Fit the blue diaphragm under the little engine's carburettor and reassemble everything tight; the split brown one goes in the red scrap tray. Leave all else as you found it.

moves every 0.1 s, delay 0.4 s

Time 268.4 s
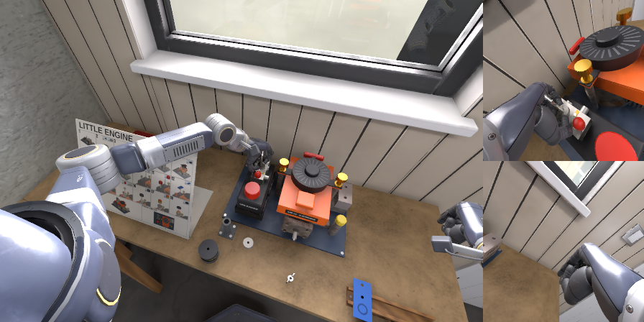C549 R621625306519591536540459582000t521544580i517548625m506544574r490540566l478538560e610587187 L516645366513598485423500436011t517471606i518435607m506455563r490458557l479459552e420589320

L499470499t501492497i501507497r500499499e499486505
L499471499t501491497i501508497m500500499e499485505
L500472499t501490496i502508496
L500472499
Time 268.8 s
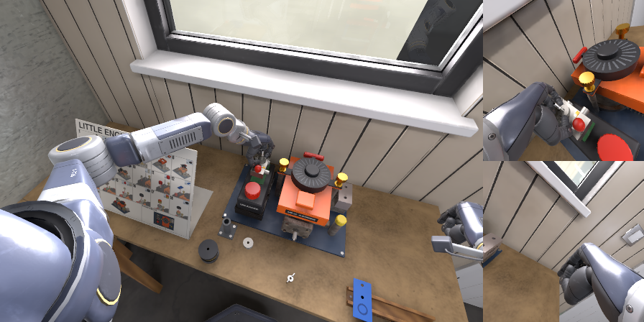C549 R621625306519591536540459582000t521544580i517548625m506544574r490540566l478538560e610587187 L516635366513598485423500436010t517471606i518436607m506455563r490458557l478458551e419584321

L500473497t501489495i502509496
L499475488
L497478476499500499500e490489497
L496482463499501499500e486490494
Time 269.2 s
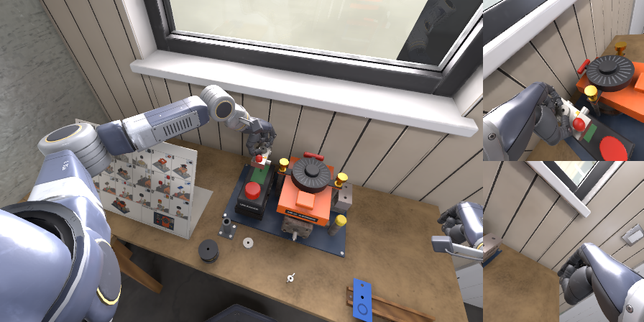C549 R621625305519591536540459582000t521544580i517548625m506544574r490540566l478538560e610587186 L516623366513598485423500436010t517470607i518436607m506455563r490457556l478458551e418578323

L496485453499501499500e485493492
L496487448499501499500e485496491
L496489447498501499500e486497491
L498495447498501499500e490499493
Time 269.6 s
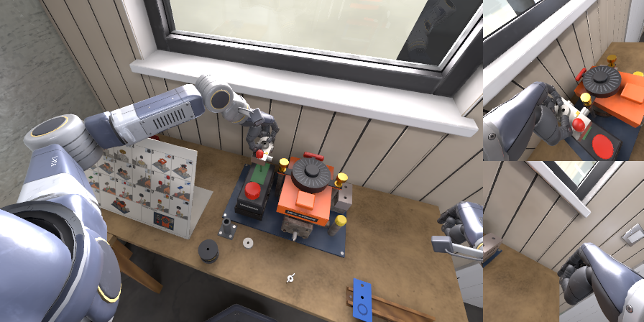C549 R621625305519591536540459582000t521544580i517548625m506544574r490540566l478538560e610587186 L515614356514598485423501436010t517470607i518436608m506455563r490457556l478458551e414573321

L499502448498501499500e493503494
L501514451498501499500e497511495
L503526457498501499500e500520495
L504537465498501499500e503526494
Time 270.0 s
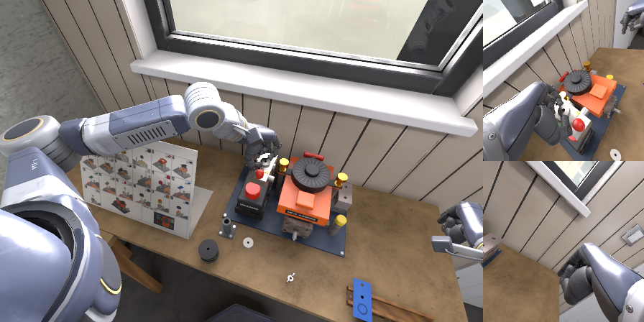C549 R621625306519591536540459582000t521544580i517548625m506544574r490540566l478538560e610587187 L514609334515597483422501437010t517470607i518435608m506455563r490457556l478458551e408572318

L506543473e504531493
L507547480499501499500e505533490
L507548483499501499500e505533487
L507549485499501499500e505532485
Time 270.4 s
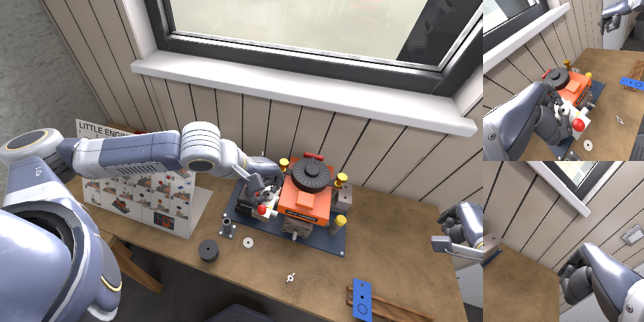C549 R621626306519591536540459582000t521544580i517548625m506544574r490540566l478538560e610587187 L515620315516597480422500438010t517470607i518435608m506455563r490457556l478458551e407580315

L507549486499501499500e506530484
L506548487e506528484
L504546489e506524484
L502540493
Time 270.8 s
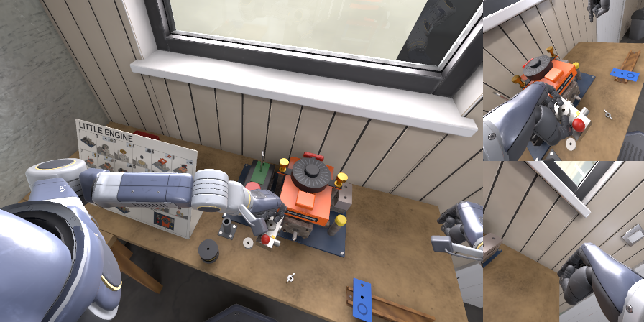C549 R621625306519591536540459582000t521544580i517548625m506544574r490540566l478538560e610587187 L518639308517596478421500439010t517470607i518435608m506455563r490457556l478458551e409591311

L500533497
L499523499
L499515499t500496500i500503500
L499507499t499506504i498496504m500501512r500503510l501503509
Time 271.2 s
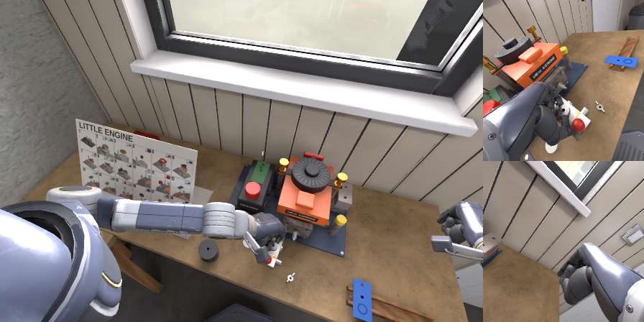C549 R621625306519591536540459582000t521544580i517548625m506544574r490540566l478538560e610587187 L520662303518596478421500439010t517470606i518436608m506455563r490457556l478458551e412605303

L499499499500500500500i499497504m500501511
Lt500504502i500500502m500500507r500501506l501502505
Lt501498499i501505498m500500497r500499498l500499498
Lt501495499m500500497r500500497l501500497
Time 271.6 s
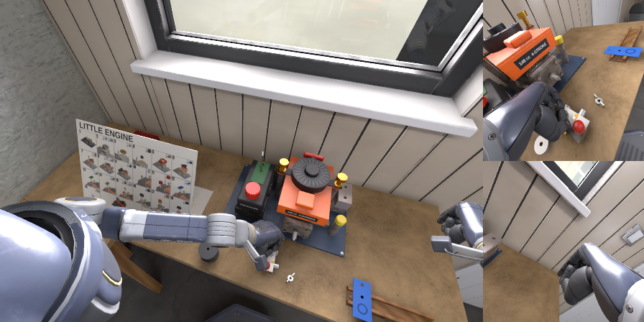C549 R621626306519591536540459582000t521544580i517548625m506544574r490540566l478538560e610587187 L521668303518596478421501439000t518459602i519445603m506456565r490458558l478459552e412608301

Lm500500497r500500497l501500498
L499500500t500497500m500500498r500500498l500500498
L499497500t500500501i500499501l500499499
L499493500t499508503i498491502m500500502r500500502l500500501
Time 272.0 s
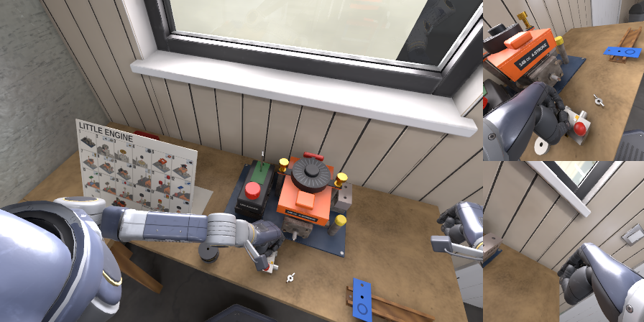C549 R621626306519591536540459582000t521544580i517548625m506544574r490540566l478538560e610587187 L521668302518596478420501439000t519460603i520447604m506457569r490459562l479460556e412608301

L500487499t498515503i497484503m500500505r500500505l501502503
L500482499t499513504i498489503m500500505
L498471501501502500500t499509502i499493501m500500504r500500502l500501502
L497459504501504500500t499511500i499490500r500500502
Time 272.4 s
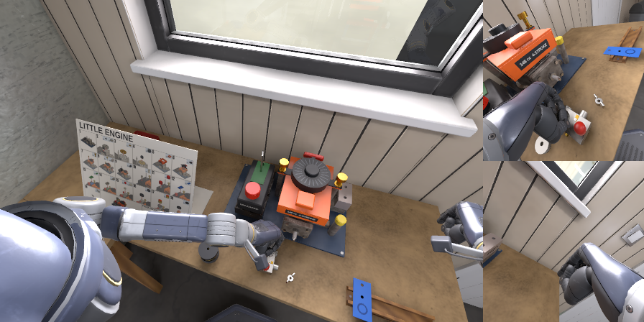C549 R621626306519591536540459582000t521544580i517548625m506544574r490540566l478538560e610587187 L521667303518596478421501439000t518460604i519445605m506457568r490459561l479460555e412607301

L496452509502507500500t498512501i498488501r500500501
L495451512503510501500t499510501l500499501e496453531
L494451513503511501500e496445529
L494450513503511500500
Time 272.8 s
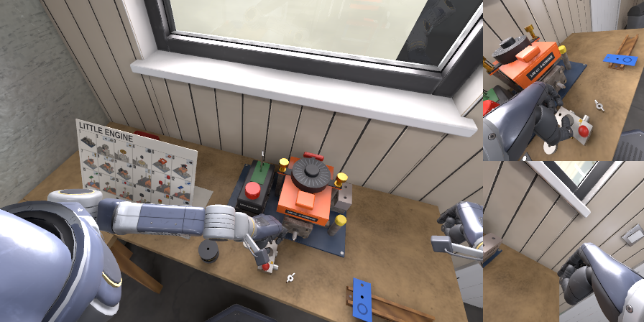C549 R621626306519591536540459582000t521544580i517548625m506544574r490540566l478538560e610587187 L520655304517596478419501441017t517475607i517431608m506457574r490460565l479462558e411601306

L494450512503511500500t500501500l500500501
L494450512503511501500
L494451516503512501500
L494454520503513501500
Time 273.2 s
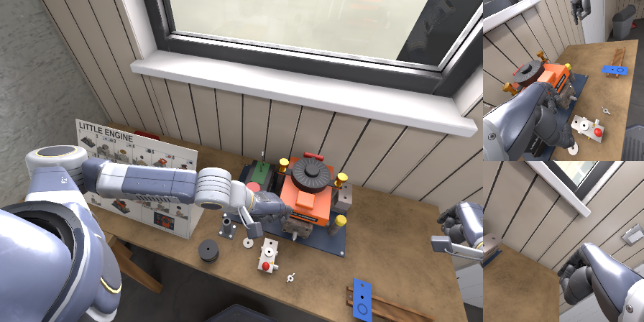C549 R621626306519591536540459582000t521544580i517548625m506544574r490540566l478538560e610587187 L518633310513597481411503455031t516485608i516421609m506457574r490460566l479461559e409579317

L495461527504515500500
L496469533504517500500
L498481539504517501500
L499493544505517501500e519508512
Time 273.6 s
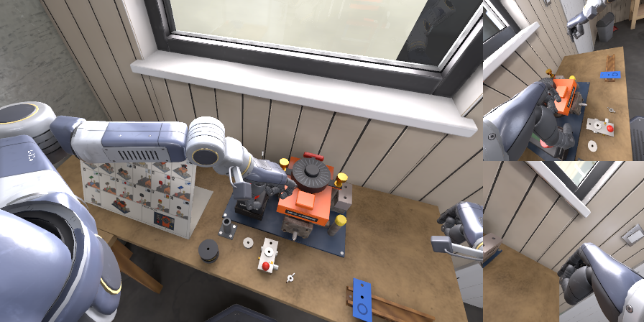C549 R621626306519591536540459582000t521544580i517548625m506544574r490540566l478538560e610587187 L516612317508598484404504472032t516485608i516421609m506457574r490460566l479461560e408562319

L501505546505516501500e522510513
L502515546505515501500e524511513
L502520545504514501500e527512513
L502522545504513501500e529511512
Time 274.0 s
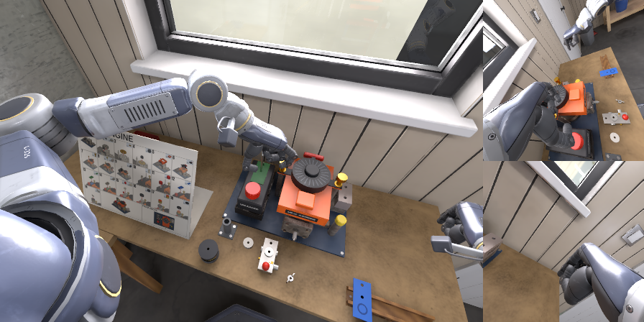C549 R621626306519591536540459582000t521544580i517548625m506544574r490540566l478538560e610588187 L515603335504599489400504497032t516485608i516421609m506457574r490460566l479461560e412564322

L502522544505512500500e532510512
L502522542505512500500e535509511
L501518534504510501500e531504508
L500512523503507501500
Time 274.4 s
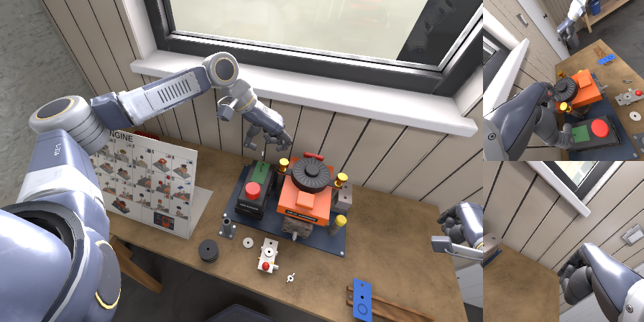C549 R621625306519591536540459582000t521544580i517548625m506544574r490540566l478538560e610587187 L516611355501600494402502519032t516485608i516421609m506457574r490460566l479461560e424568328

L499506513
L499502504501501500500
hold
hold
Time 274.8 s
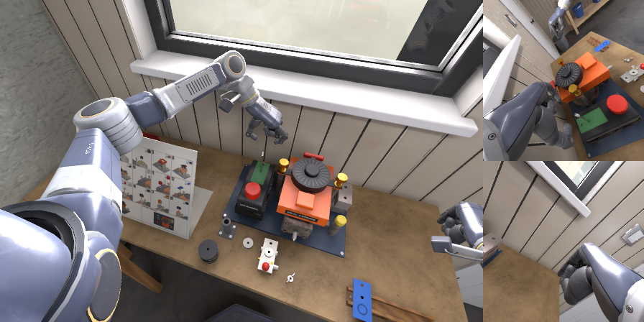C549 R621626305519591536540459582000t521544580i517548625m506544574r490540566l478538560e610587186 L517619370500600499406500533032t516485608i516421609m506457574r490460566l479461560e437571331

hold
hold
hold
L500509500
L500521500501500500500
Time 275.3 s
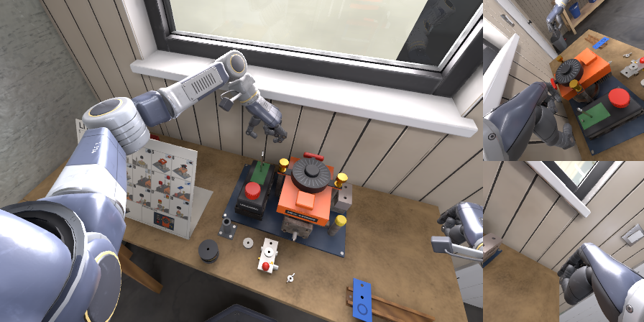C549 R621626305519591536540459582000t521544580i517548625m506544574r490540566l478538560e610587186 L517619371500600500406500534032t516485608i516421609m506457574r490460566l479461560e438571331

L500532499
L500538499e505517497
L499541499e507518497
L499540499e508519496
L499536499e508517496
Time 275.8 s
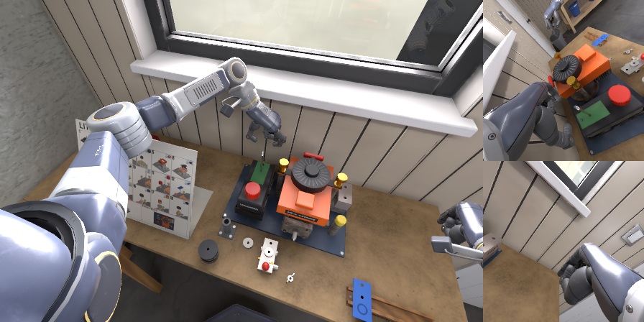C549 R621626305519591536540459582000t521544580i517548625m506544574r490540566l478538560e610587186 L518626372500600500406500534032t516485608i516421609m506457574r490460566l479461560e439573331

L499529499e508513497
L499520500
L499513499
L499506499
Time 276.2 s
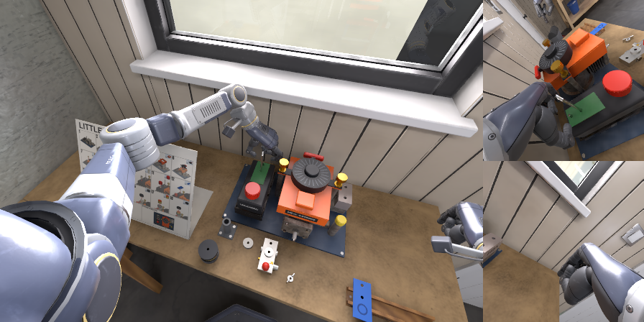C549 R621626305519591536540459582000t521544580i517548625m506544574r490540566l478538560e610587186 L518643371500600500406500534032t516485608i516421609m506457574r490460566l479461560e441581329

L499502499
hold
hold
hold
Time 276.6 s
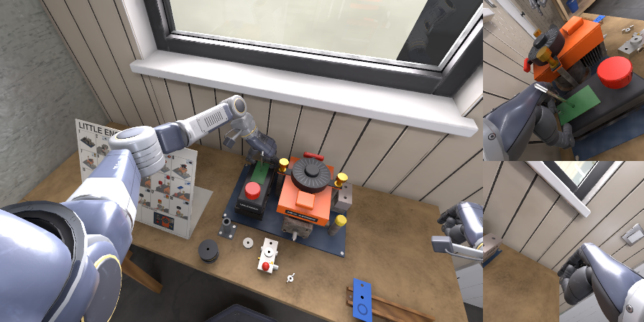C549 R621625305519591536540459582000t521544580i517548625m506544574r490540566l478538560e610587186 L518652372500600500406500534032t516485608i516421609m506457574r490460566l479461560e444586328

hold
L499498499
hold
hold
L500499499
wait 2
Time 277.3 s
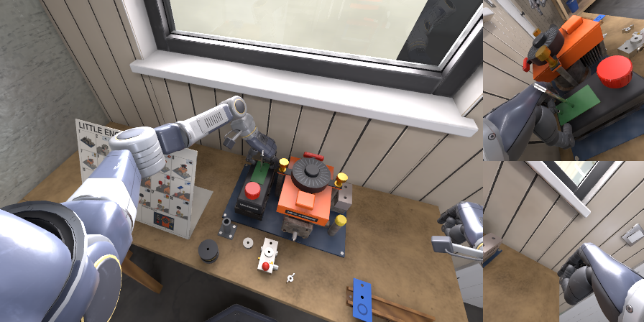C549 R621625305519591536540459582000t521544580i517548625m506544574r490540566l478538560e610587186 L518652372500600500406500534032t516485608i516421609m506457574r490460566l479461560e444586328

hold
L499500499
hold
L499501499
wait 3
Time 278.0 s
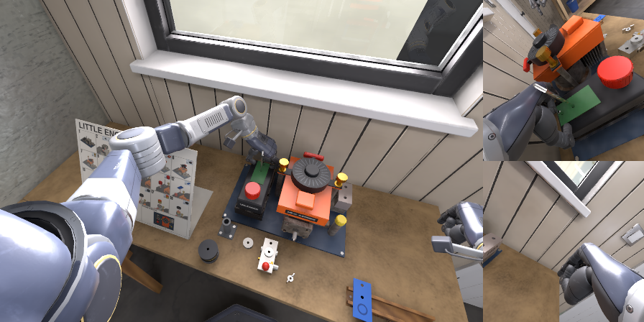C549 R621625305519591536540459582000t521544580i517548625m506544574r490540566l478538560e610587186 L518652372500600500406500534032t516485608i516421609m506457574r490460566l479461560e444586328

Lt501495498i501505499
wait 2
Lt500495500i500505500
Lt499500500i500501499
Lt500496499i501505498m500500499r500500499l500500499
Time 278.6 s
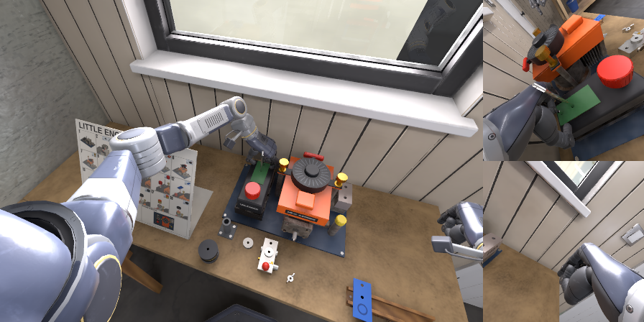C549 R621625305519591536540459582000t521544580i517548625m506544574r490540566l478538560e610587186 L518652372500600500406500534028t516483607i516423608m506457574r490460566l479461560e444586328

Lt500492497i501509496m500500497r500500497l501500497
L499500500t501489497i502512496
L499501499m500500497r500500497l501499497
L499500499t500489497m500500497r500500497l501499497
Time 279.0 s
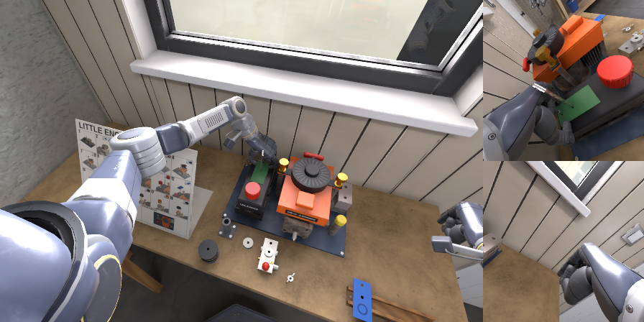C549 R621625305519591536540459582000t521544580i517548625m506544574r490540566l478538560e610587186 L518652372500600500406500534025t516481607i516426608m506457574r490460566l479461560e444586328

Lm500500497
Lm500500497r500500497l500500498
Lm500500497r500500497l500500498
hold
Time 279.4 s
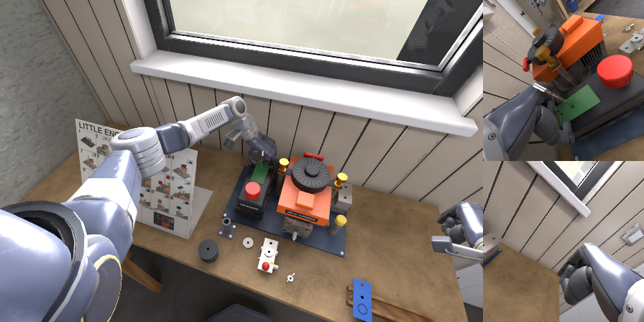C549 R621625306519591536540459582000t521544580i517548625m506544574r490540566l478538560e610587187 L518652372500600501406500534025t517481607i516425608m506457570r490460563l479461556e444586328

Lm500500497r500499497l500499498
hold
hold
L499497499m500499498r499499499l500499499
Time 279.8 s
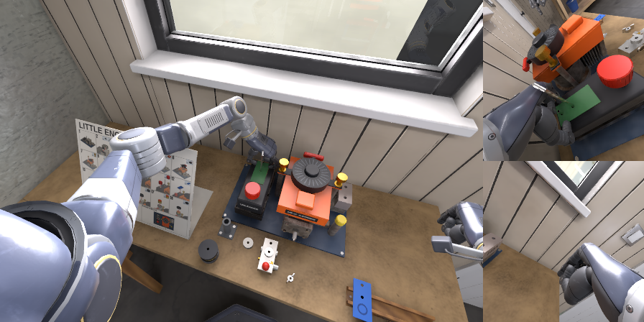C549 R621625306519591536540459582000t521544580i517548625m506544574r490540566l478538560e610587187 L518652372500600500406500534025t517481607i516425608m506456567r490460559l479460553e444586328

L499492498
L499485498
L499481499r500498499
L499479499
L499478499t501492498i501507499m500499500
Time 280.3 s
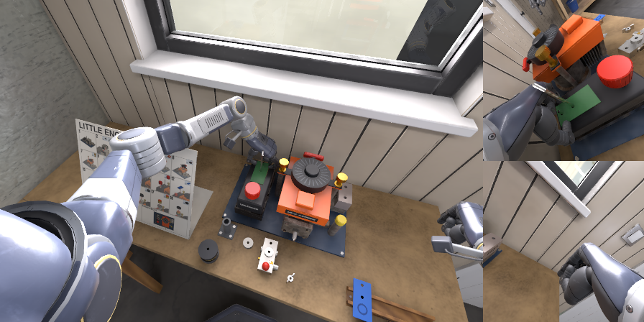C549 R621625305519591536540459582000t521544580i517548625m506544574r490540566l478538560e610587186 L518652372500600500406500534025t517481607i517426608m506456564r490459557l479459552e444586328

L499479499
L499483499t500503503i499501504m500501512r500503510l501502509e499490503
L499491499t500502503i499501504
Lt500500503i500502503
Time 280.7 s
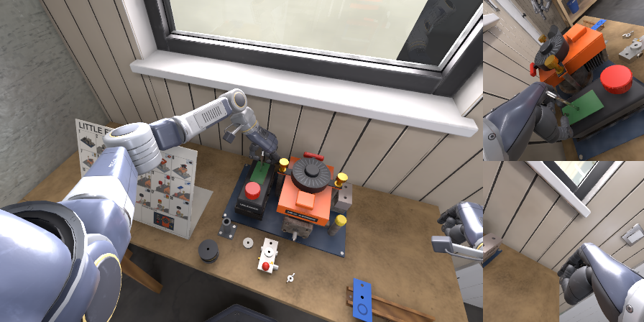C549 R621625305519591536540459582000t521544580i517548625m506544574r490540566l478538560e610587186 L518643371500600501406500534009t517471604i518437604m506455563r490457556l478459551e441582329

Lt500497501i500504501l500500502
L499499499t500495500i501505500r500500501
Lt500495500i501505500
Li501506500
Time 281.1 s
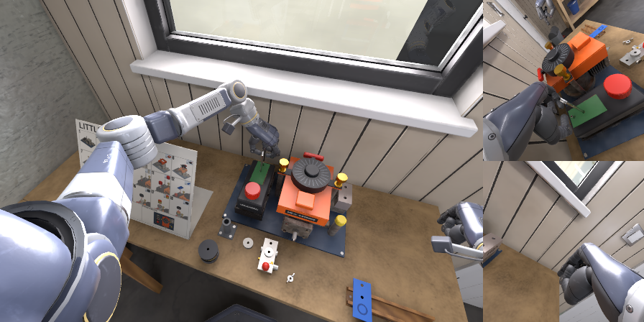C549 R621626305519591536540459582000t521544580i517548625m506544574r490540566l478538560e610587186 L518638371500600501406500534006t517470606i518440608m506457573r490460565l479461559e440580330

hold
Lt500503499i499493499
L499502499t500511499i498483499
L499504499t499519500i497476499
